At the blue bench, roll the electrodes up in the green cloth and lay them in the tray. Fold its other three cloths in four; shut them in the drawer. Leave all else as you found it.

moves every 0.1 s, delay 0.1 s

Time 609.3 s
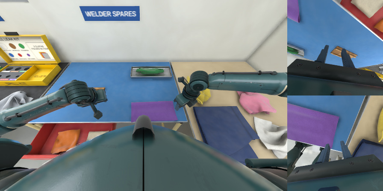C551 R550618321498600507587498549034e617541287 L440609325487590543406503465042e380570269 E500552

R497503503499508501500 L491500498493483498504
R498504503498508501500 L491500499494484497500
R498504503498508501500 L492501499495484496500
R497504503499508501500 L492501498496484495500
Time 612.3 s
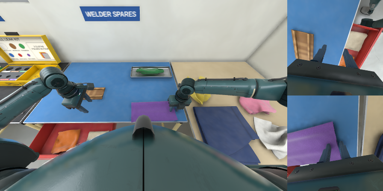C551 R546634326495600500600505506025e610550293 L426610318505599509501509400055e376570257 E500552

R499503500500500499493
R498503500
R499503500499500499494
R498503500
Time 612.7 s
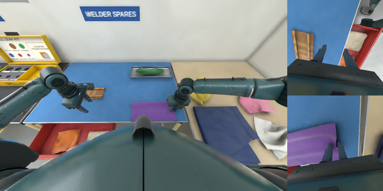C551 R546634326496600500600504506015e610550293 L426610318505599509501509400055e376570257 E500552

R497504499500500500495
R496504499
R496504498500500501496
R495504498
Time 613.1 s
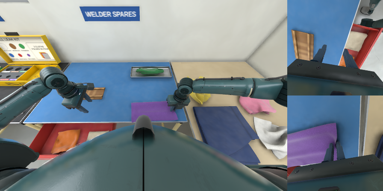C551 R545634326497600500600503506008e609550294 L426610318505599509501509400055e375570257 E500552

R495504498
R495504498
R495505498
hold
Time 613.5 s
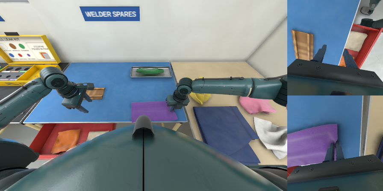C551 R544634326496600501600504506007e608550294 L426610318505599509501509400055e375570257 E500552

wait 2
R497503498
R497502498
R498500498
R498499498
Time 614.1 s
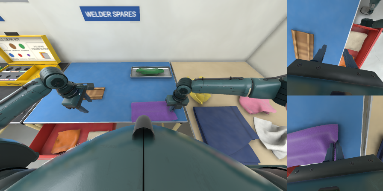C551 R544633326496600500600504506007e608550294 L426610318505599509501509400055e375570257 E500552

R498496499
R497493499
R496488500
R496486500500500500495
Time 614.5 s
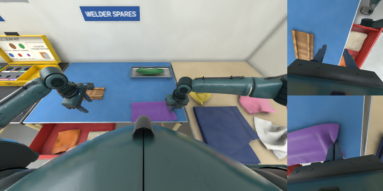C551 R543632325496600500600504506003e608550294 L426610318505599509501509400055e376570257 E500552

R497490500
hold
hold
hold
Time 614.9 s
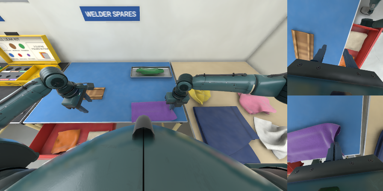C551 R542628325496600500600504506002e608548295 L426610318505599509501509400055e375570257 E500552

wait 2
R497494500500500498500
R493488501500500495500
R487482501500500493500
R483479500500500491500e478486519
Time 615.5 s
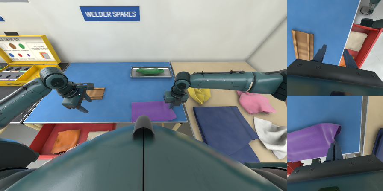C551 R539623326502600500600498506002e605547298 L426610318505599509501509400055e376570257 E500552

R480480500500500490500
R479483500500500489500
R476486499501500488500
R474487499501500487500
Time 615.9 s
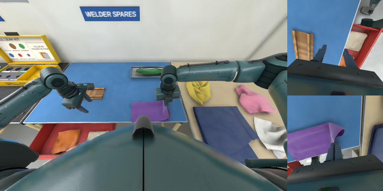C551 R530615325518598501598482506002e590542307 L426610318505600509501509400055e375570257 E500552

R473490499501500487500
R472492499500500488500
R472496498500500489500
R473500498501500489500
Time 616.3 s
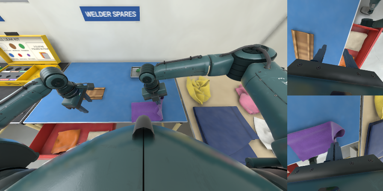C551 R519612325534594502594466506002e575541313 L426610318505600509501509400055e376570257 E500552

R473504499501500489500
R472505499501500489500e451505501
R471506499501500490500e451505498
R473508499501500492500e456509495
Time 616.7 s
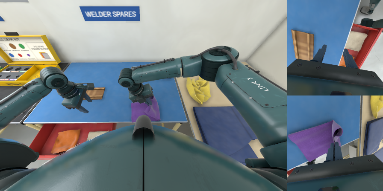C551 R507613324549587503587451505002e555543314 L426610318505600509501509400055e376570257 E500552

R474511499500501494500e461512492
R474515499500501495500e462513490 Le501502499
R476518499500500496500e465514488
R477519500501500497500
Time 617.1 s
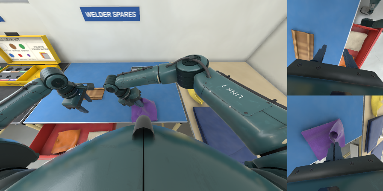C551 R496619324557582502582443504002e537547311 L426610318505600509501509400055e376570257 E500552

R481518500
R484517499
R489514500
R493511500
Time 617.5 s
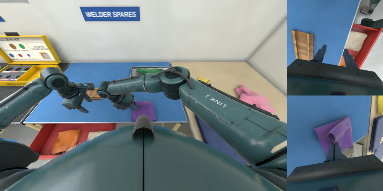C551 R488627324559581503581441503002e524555305 L426611318505600509501509400055e376571257 E500552

R497506500
hold
hold
R498501500499500502510
R496503500499500506518
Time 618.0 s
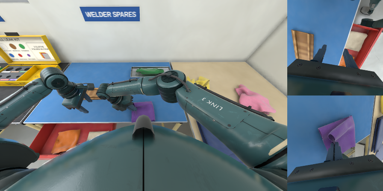C551 R487629324558581503581442503002e522556304 L426611318505599509501509400055e376571257 E500552

R495503500500500510500
R495502501500500513511
R495501500499500514500
R494500500499500514500
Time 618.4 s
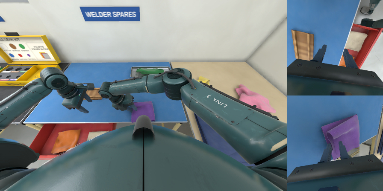C551 R485630324547588502588453504026e528555307 L426611318505599509501509400055e376571257 E500552

R491500500500500513500
R489501500500500512500
R487501499499500511500
R486501500499500509503
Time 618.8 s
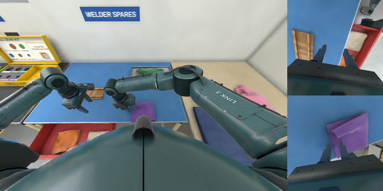C551 R482630324529596502596471504026e536555310 L426611318505599509501509400055e376571257 E500552

R486501500500500507500
R487499500500500506500
R489493499500500506500
R492488500500500507500
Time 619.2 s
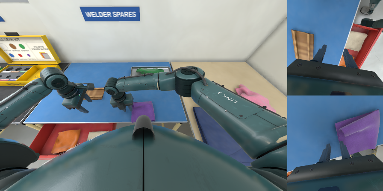C551 R476630323518598501598482505029e537556310 L426611318505599509501509400055e376571257 E500552

R498483500500500507500
R504479500499500507500e521489507
R507481500499500506500e520487507
R508485501500500505500e519492505
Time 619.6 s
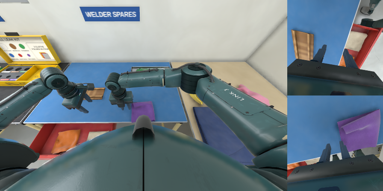C551 R475623323508600501600492505029e543553312 L426611318505599509501509400055e376571257 E500552

R505492500
R502497500
hold
hold
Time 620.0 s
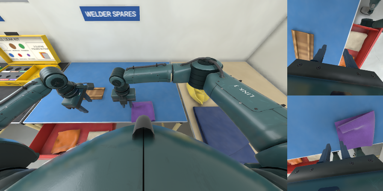C551 R477619323504600501600496505029e548551313 L426610318505599509501509400055e376570257 E500552

R509498500 L508501499
R518495500500500501500 L518501497
R529491500 L529502495
R536490500500501501504 L536502494501500501500
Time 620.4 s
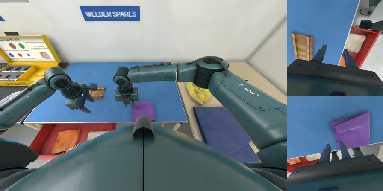C551 R482617323503600501600497505029e553550313 L431611317505599509501509400055e377572259 E500552

R539490499499501501500 L539503495e518513522
R540490498499500501506 L539504495e518509524
R540490498 L539504494e518506525
R539490498500500501500 L539504494501500500500e518503526
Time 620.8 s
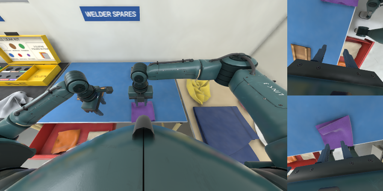C551 R499613323501600500600499504035e570547313 L447612315504599510501510400055e385578267 E500552

R539491498 L539505495501500501500e520499529
R540492498500500500505 L540505495e523499530
R541492497 L540505496e527502528
R540492496500500500503 L541505495501500501500e529500528
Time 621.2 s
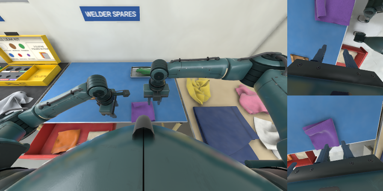C551 R516609322500600501600500504040e587544308 L464614313503599511501511401055e394579280 E500552

R540492495 L541506495e531496529
R541492494499500500504 L541507496501500501500e533498526
R541493494 L539509496e534502521
R539494494500500499500 L537510496501500500500e532499518
